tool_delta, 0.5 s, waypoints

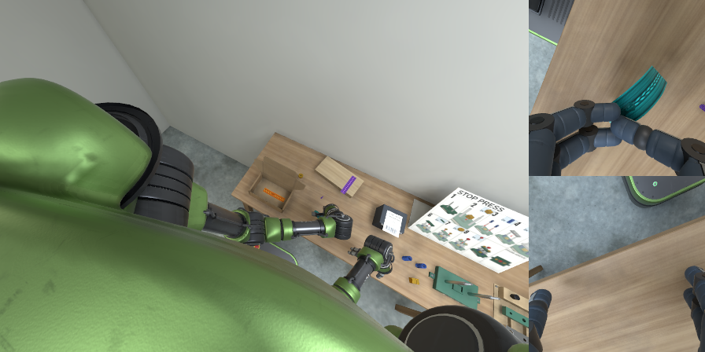R 476 935 -7, 1 100 -1, -68 2 73, 126, tips 0 -75 146, 12 74 147, -12 74 146. L 296 894 190, 2 100 1, 11 -1 99, 0, tips 0 3 129, 12 -6 132, -12 -2 130. Base. Camera 981, 0 90 44, 100 0 0

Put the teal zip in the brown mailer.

R500500500t500500500i500500500m500500500 L528512478489478443501t500489493i500511493m500507496 B500500500
